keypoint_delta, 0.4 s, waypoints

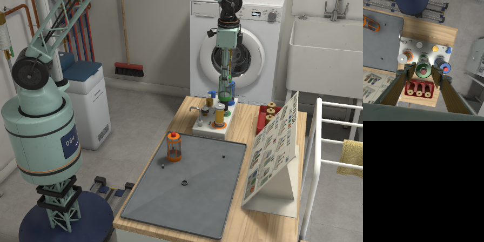R 182 809 1554, 0 100 0, 22 0 97, 56. Base. Camera 1035, -1 55 83, 100 2 0

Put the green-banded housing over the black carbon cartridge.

R500553500502501509499501492 B500500500
